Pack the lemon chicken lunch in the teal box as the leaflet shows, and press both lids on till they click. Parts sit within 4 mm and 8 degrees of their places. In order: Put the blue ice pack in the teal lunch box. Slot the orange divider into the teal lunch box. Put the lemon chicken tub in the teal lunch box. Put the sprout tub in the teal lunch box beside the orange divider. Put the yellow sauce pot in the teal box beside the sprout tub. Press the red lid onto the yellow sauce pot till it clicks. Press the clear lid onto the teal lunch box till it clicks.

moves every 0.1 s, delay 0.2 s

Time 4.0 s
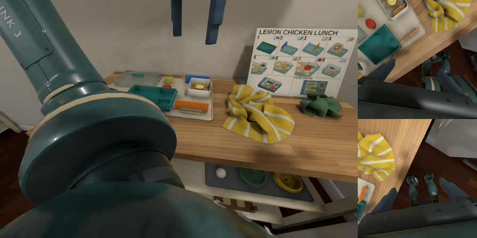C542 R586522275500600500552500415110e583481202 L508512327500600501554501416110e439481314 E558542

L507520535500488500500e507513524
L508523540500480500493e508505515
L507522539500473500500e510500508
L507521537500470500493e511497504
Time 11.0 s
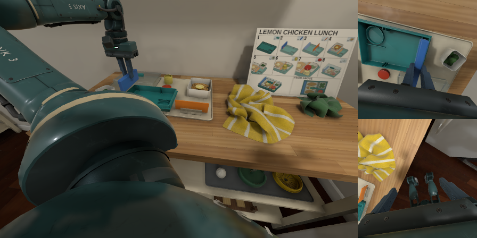C542 R586522275500600500552500415110e583481202 L445555375500600500402500519017e414502307 E558542

L499504500
L499501500500499500500
hold
hold
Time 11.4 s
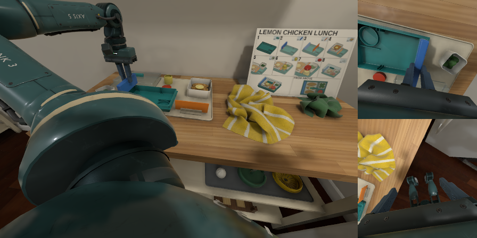C542 R586522275500600500552500415110e583481202 L445558374500600500402500519017e413504307 E558542

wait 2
L498503502
L496508503
L497513502
L499517500
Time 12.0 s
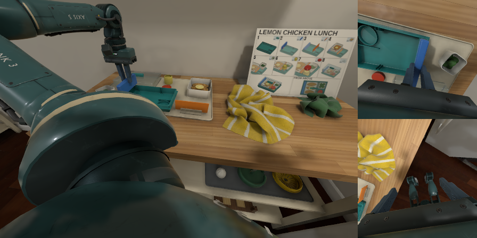C542 R586522275500600500552500415110e583481202 L444559375500600500402500518017e413504308 E558542

L500518500
L500516500
L500512500
L500509500
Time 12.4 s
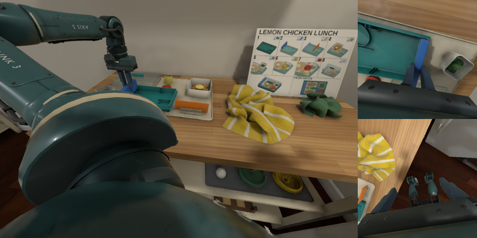C542 R586522275500600500552500415110e583481202 L444567375500600500402500518017e412506308 E558542

hold
hold
hold
L500500500500500500511
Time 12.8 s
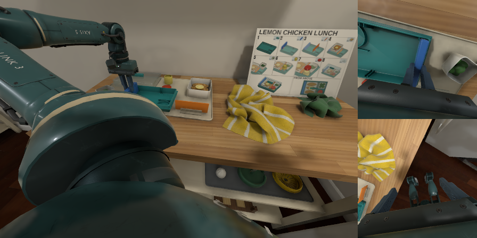C542 R586522275500600500552500415110e583481202 L444569375500600500402500518017e412506308 E558542

hold
hold
hold
hold
hold
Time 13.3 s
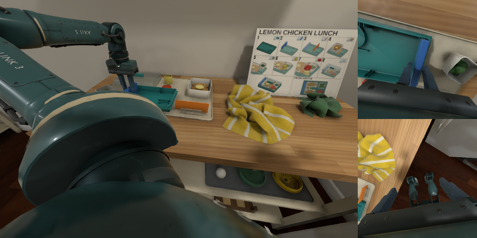C542 R586522275500600500552500415110e583481202 L444569375500600500402500518028e412506309 E558542

L500488499
L503476498
L517473494500505500500
L532478490500512500500
L541489487499520500500
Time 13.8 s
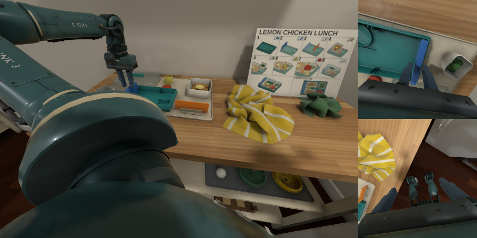C542 R586522275500600500552500415110e583481202 L446561374500600500402500521028e413504308 E558542

L543499485499527500500
L543503485500531499500e503510516
L542503486500531499503e504512519
L542502485499531499500
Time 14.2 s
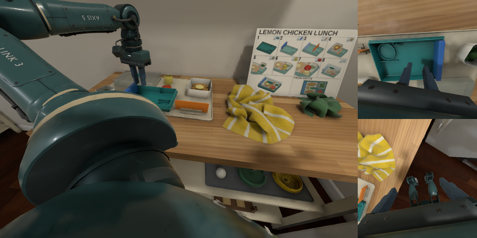C542 R586522275500600500552500415110e583481202 L467559367500600500420500560028e415505313 E558542

L541503485499531500500
L541503485499531500500
L541503486499531499500
L542503486499531499500
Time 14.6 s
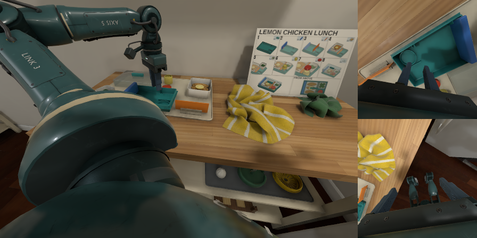C542 R586522276500600500552500415110e583481202 L482559361499600500451499587031e419510324 E558542

L540503486500530499500
L534503487500525499500
L528502490499519499500
L525502491499516499500e522519522
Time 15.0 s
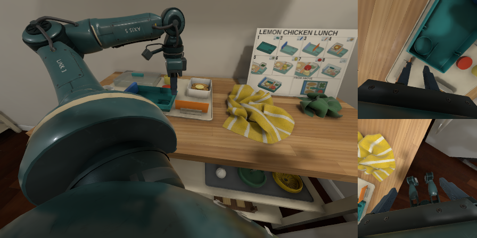C542 R586522275500600500552500415110e583481202 L499561355499600500493500600031e428519337 E558542

L525502492500514500500e519498513
L526501491500511500500e519475504
L526500491500508499500
L520500493
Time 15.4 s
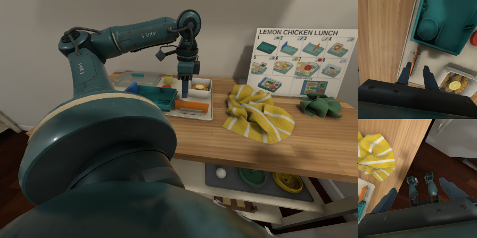C542 R586522275500600500552500415110e583481202 L510561352499600500515500599031e437518343 E558542

L512500496500501499500
hold
hold
hold
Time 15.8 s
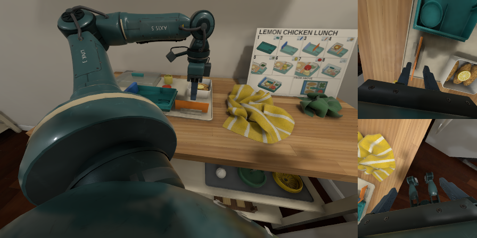C542 R586522275500600500552500415110e583481202 L516561350499600500519500598031e441511343 E558542

hold
hold
L497506498500500500489
L494512496500500500485
L495516497
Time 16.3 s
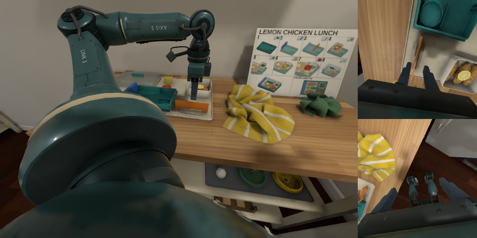C542 R586522275500600500552500415110e583481202 L516562350500600500519500598031e441513343 E558542

L497518499
L499517499
L500512500
L500506500
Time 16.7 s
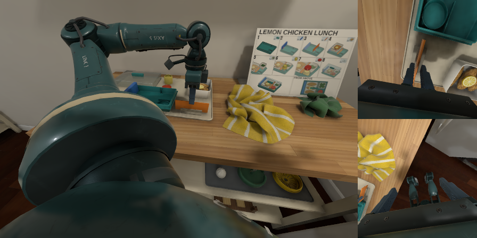C542 R586522275500600500552500415110e583481202 L514569349500600500519500598016e439518344 E558542

L500502500
hold
L500500500500500500484
hold
L500500500
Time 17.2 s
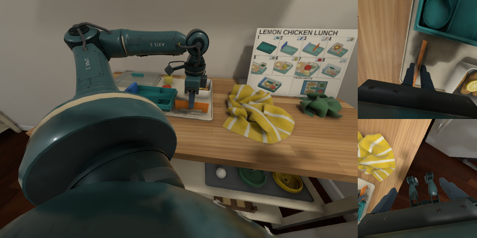C542 R586522275500600500552500415110e583481202 L514571348500600500519500598016e439519345 E558542

hold
hold
hold
L500489500500501500500
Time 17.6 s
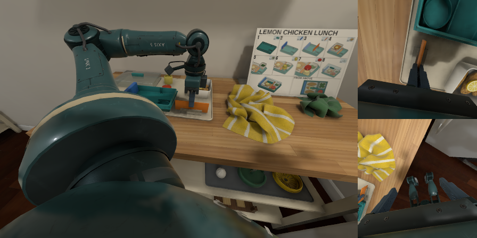C542 R586522275500600500552500415110e583481202 L514571348500600500519500598003e439519345 E558542

L499477500
L497464502500503500500
L493459505500507500500
L486468508500516500500
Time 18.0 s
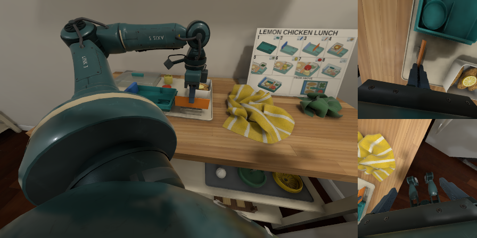C542 R586522275500600500552500415110e583481202 L513562349500600500521500598003e439515343 E558542

L480481511500524500500e488508496
L477492512500528501500e485504492
L478498512500529501500e483496487
L478500512500530501500e483489483
